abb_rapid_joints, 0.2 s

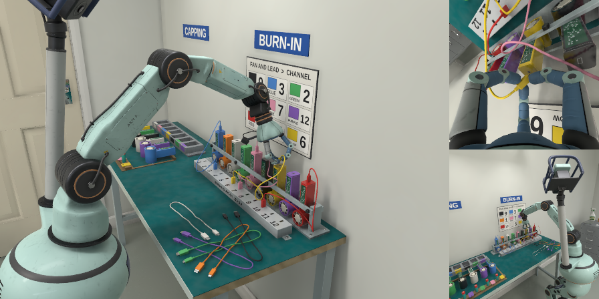R joints -8 31 76 -31 58 -3, 607 -18 178, 20 -39 -90, 90 44 0, 15, tips 0 -15 132, 15 8 130, -12 6 133. Torso joints 208. Base. Camera -126 -939 683, 45 81 -37, 87 -49 -1
MoveAbsJ [-8.1,31.1,75.8,-30.8,58.0,-2.9], vmax, fine, tool0;
g_MoveTo 14.5;
Set_thumb [0.0,-14.9,132.4];
Set_index [15.4,8.1,130.4];
Set_middle [-12.0,6.1,132.7];
Set_torso [207.8];
Set_base [0.0,0.0,0.0];

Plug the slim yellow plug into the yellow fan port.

g_MoveTo 0.3;
Set_thumb [0.0,-11.4,131.0];
Set_index [12.9,5.7,128.4];
Set_middle [-8.7,3.3,131.1];
Set_base [-0.1,0.1,0.0];
